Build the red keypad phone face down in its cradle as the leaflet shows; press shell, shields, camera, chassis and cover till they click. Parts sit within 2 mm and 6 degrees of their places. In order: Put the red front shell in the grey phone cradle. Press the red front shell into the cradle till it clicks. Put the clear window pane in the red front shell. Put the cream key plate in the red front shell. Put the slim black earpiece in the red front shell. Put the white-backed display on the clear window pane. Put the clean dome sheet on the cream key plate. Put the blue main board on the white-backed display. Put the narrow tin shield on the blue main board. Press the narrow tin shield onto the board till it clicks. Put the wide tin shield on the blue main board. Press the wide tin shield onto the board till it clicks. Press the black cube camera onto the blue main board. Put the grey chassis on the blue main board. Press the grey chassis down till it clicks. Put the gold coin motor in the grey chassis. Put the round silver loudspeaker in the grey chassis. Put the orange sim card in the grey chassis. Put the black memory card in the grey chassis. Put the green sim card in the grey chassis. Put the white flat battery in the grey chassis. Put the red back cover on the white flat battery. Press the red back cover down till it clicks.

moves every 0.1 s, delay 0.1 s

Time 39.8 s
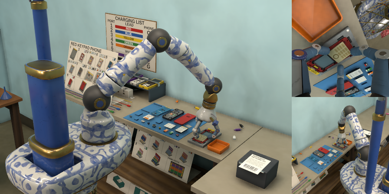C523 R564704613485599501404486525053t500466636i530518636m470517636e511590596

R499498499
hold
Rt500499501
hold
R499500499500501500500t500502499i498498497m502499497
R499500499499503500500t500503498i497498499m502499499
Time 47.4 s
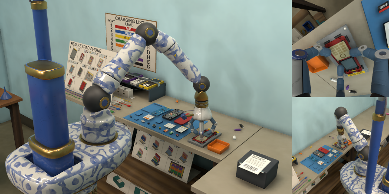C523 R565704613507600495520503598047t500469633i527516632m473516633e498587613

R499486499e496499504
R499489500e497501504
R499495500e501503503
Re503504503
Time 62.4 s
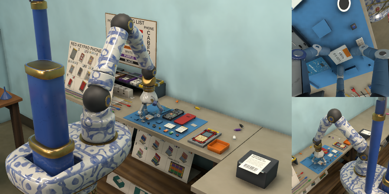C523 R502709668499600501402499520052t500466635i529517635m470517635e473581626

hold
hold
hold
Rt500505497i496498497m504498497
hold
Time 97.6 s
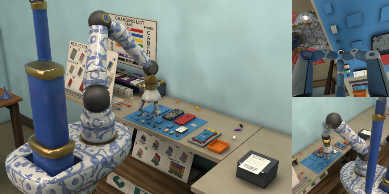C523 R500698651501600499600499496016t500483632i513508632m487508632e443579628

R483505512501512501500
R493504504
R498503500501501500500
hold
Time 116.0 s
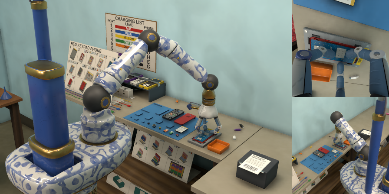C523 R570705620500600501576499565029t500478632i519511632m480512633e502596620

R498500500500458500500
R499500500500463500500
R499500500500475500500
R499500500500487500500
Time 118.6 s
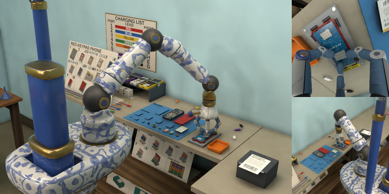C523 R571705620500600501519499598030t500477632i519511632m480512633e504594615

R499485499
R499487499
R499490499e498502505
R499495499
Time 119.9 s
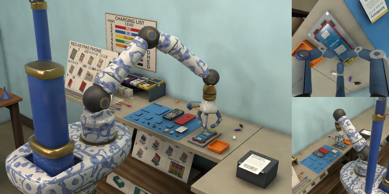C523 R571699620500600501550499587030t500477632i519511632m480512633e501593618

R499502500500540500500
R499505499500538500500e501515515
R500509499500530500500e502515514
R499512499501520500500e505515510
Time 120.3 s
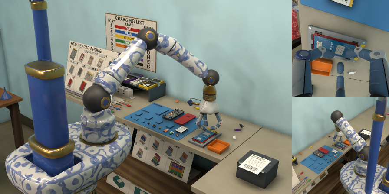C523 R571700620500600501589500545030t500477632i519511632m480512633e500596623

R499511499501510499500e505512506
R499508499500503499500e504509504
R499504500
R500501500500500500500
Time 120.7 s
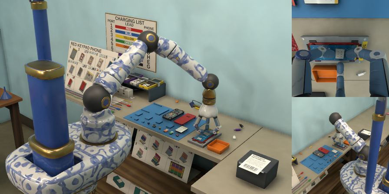C523 R571704620501600501595499532030t500477632i519511632m480512633e501599624

R499500499
hold
hold
R499503499
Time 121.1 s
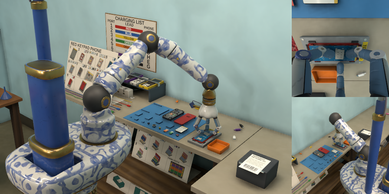C523 R571705620500600501595499532030t500477632i519511632m480512633e501599624

R499505499
R500505499
R500504499
R499502500
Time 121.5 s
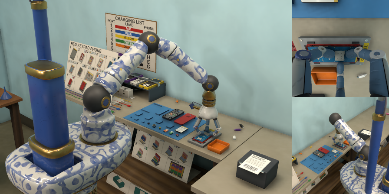C523 R571707620500600501595499532030t500477632i519511632m480512633e502600624

R498500500
R498499500
R498500500
R498500501
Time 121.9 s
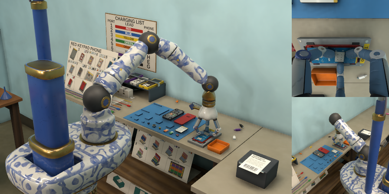C523 R571707621501600501595499532030t500477632i519511632m480512633e501600624

hold
hold
R499500499
R499500498
R500499498
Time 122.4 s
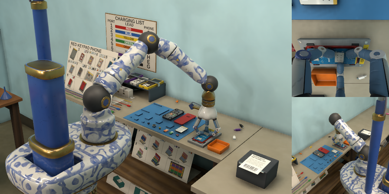C523 R570707621500600501595499533030t500477632i519511632m480512633e501599625

R500495499
R499492499
R499488499
R500485499
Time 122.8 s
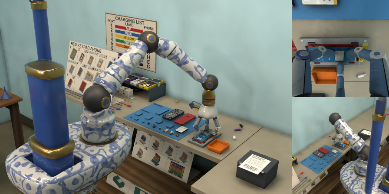C523 R570704621501600501595499532030t500477632i519511632m480512633e500598624

R500486499
R499490499
R499494499
hold
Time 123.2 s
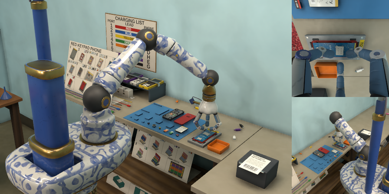C523 R570699621501600501595499532030t500477632i519511632m480512633e499595623

hold
hold
R499504499t500506500i495497500m505497500
R499507498t500510500i491495500m509495500
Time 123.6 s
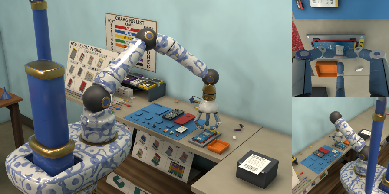C523 R570699621500600501595499533028t500478632i519511632m481511633e499596623

R499511498t500504498i494497497m506496497
R499513498t500499500i499500500m501499500
R499512499t500502501i498499501m503498501
R499509499t500502501m503499501
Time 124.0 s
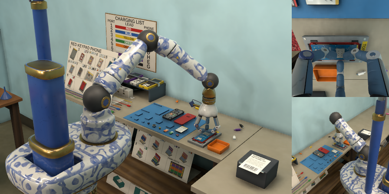C523 R570704620500600501595499533017t500483632i513508632m486508632e501598624

R499505499t500504500
R499503499t500505497i493496495m507496495
R499503499t500510494i486492489m513492490
R499504499t500501500i498499499m501499500
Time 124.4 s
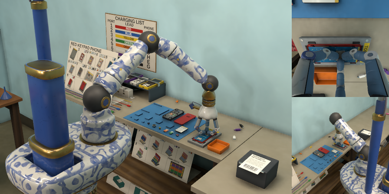C523 R570706620500600501595499532001t500490630i507504629m494503629e502599624

R499505500t500498503i504502504m496503504
R499505500t500497503
R499505499t500497503i504503503m496503503
Ri505503503m496503503
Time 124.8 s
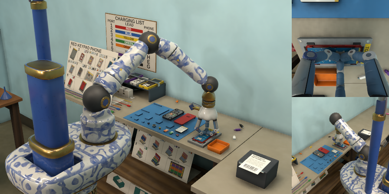C523 R570707620501600501595499532002t500490630i507504630m492504630e502599624

R499505499t500496504i505504504m495503504
Rt500495504i506504504m495503504
Rm494504504
Rt500494505i507504505m494504505
Ri507504505m494504505
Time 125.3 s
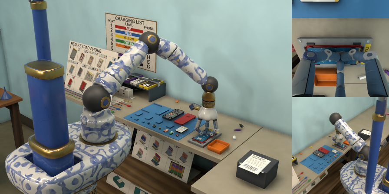C523 R570707620501600501595499532004t500490630i509505630m491505630e502599624

Rt500493505m493504505
Rt500493506i507505506
R499502499t500493506m493504506
R498498499t500492506i507505506m493505506
R497493500500499500500
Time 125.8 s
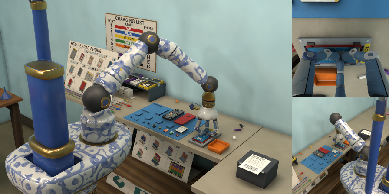C523 R570706620501600501595499532011t500487633i512507633m488507633e501599624

R494487502500498500500
R483486507500493500500t500501499i499499499m502499498e486492507
R469490512500487500500t500505496i496497496m504497496
R458495519500482500500i495497496m505497496
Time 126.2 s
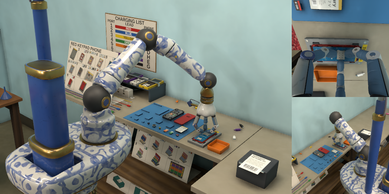C523 R565702622501600501592499540020t500483636i516510636m485509636e494593624

R450498522499478501500
R446499524499476501500i498499499
R445499524500476501500
R445499524500476501500
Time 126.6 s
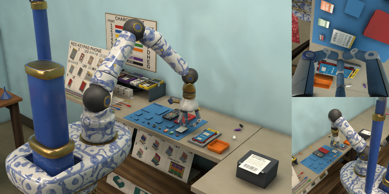C523 R543701632501600501573499568011t500487633i512507633m489507633e480582624

R445499524500476501500e470489502
R445499525500476501500
R446499524500476501500
R451499522500478501500
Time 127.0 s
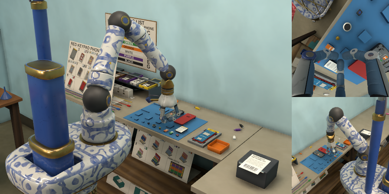C523 R519700643500600501544499590010t500487633i511507633m489507633e466576621

R457500519500481501500
R470500513500487501500
R484500506500494501500
R494500502
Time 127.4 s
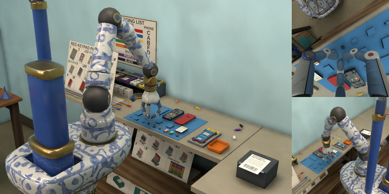C523 R502700650500600501520499598010t500487633i511507633m489507633e460573620

R498500500500499500500
hold
hold
R500505499
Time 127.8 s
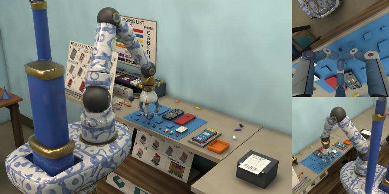C523 R502700650500600501519499598010t500487633i511507633m489507633e460573620

R500510499
R500514499
R500514499
R500512499
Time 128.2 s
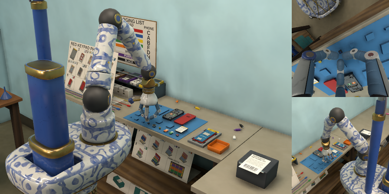C523 R502705650499600501519500598010t500487633i511507633m489507633e462576623

R499509499501499500500
R499506499
R500504499
hold
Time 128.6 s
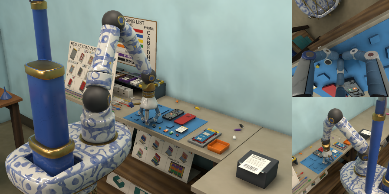C523 R502709650500600501518499598010t500487633i511507633m489507633e464578625

hold
Rt500503500i498498500m502498500
Rt500505500i496497500m504497500
Rt500505500i496497500m504497500
R499500499t500500499i499500499m501499499
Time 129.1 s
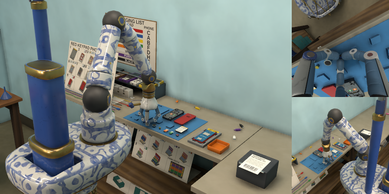C523 R502709650500600501518499598006t500489633i510506633m490506633e464577625

Rt500502498i497498497m503498497
hold
hold
hold
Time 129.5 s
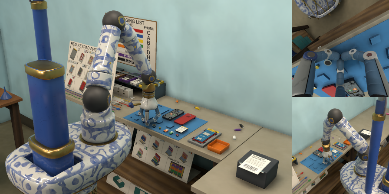C523 R502709650500600501518499598006t500489633i509505632m491505632e464577625

R499496499
R500491499e494500502
R506486497e496499500
R515485494e503499497
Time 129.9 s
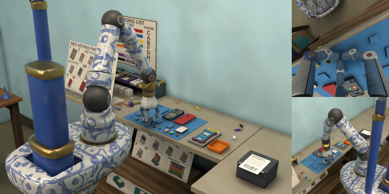C523 R502706650500600501518499598005t500489633i509505632m491505632e462576623

R530489489
R544495484
R554498481
R558500479
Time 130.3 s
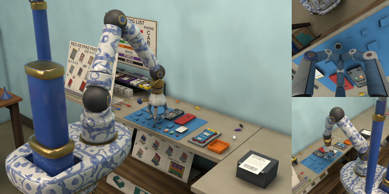C523 R518702645499600502518499598005t500490633i509505632m491505632e472577621

R559500478500501499500
R558500479
R558501479e537525504
R558501479
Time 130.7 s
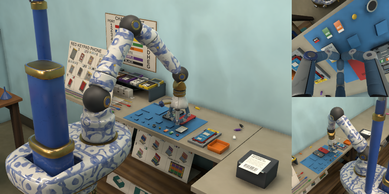C523 R545702637499600501519499598005t500490633i509505632m491505632e488585621

R557501480
R555501480
R543503485
R530505489500501499500
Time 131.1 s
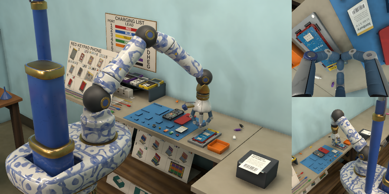C523 R570702628499600501519499598005t500489633i509505632m491505632e503595618

R516505494
R505503498
hold
R499501500
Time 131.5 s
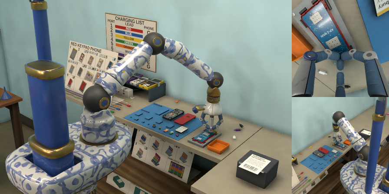C523 R576704626500600501519499598005t500489633i509505632m491505632e506598617

hold
R499500499
hold
R499503499
R499506500500499500500
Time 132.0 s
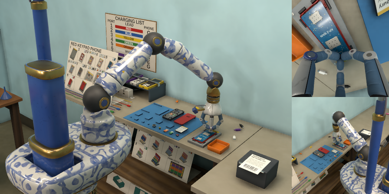C523 R576704626500600501519499598005t500489633i509505632m491505632e507599617

R499505500
R499503499t500502498i498499499
hold
hold
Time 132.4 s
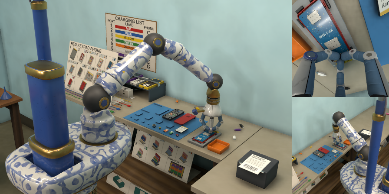C523 R576706627500600501519499598005t500490632i509505632m491505632e507599617

R499502499
R499503499
R499505499
R499506499
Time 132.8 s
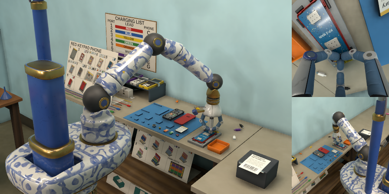C523 R576706627500600501519499598005t500489632i509505632m491505632e507600617

R499506499
R499506499
hold
hold
hold
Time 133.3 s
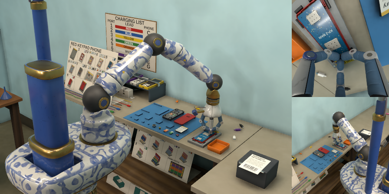C523 R576707626500600501519499598006t500489631i509505632m491505632e507600617

R499504500
R499503500
R500501499
R500500499
R499500499
